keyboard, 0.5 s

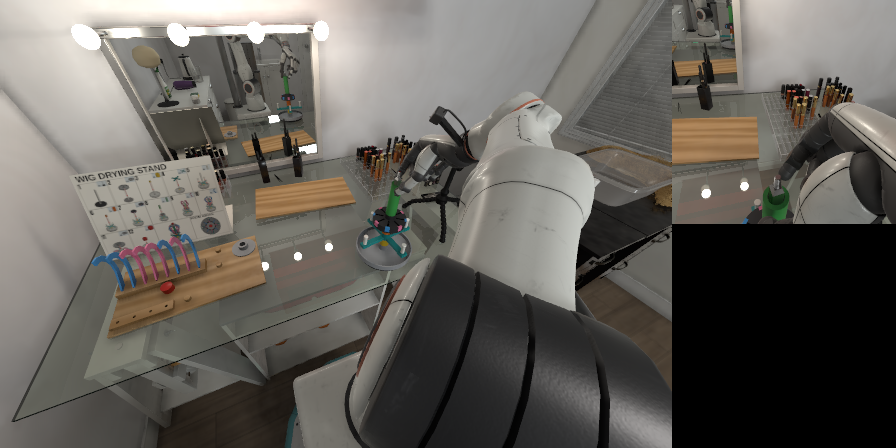R 180 351 535, -47 87 11, 18 -3 98, 29, tips 22 31 176, 22 102 178, 9 61 105, -14 58 93, -30 56 84. Base. Camera 651, 0 69 72, 100 0 0

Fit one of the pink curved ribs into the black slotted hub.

> r51 s1 x1
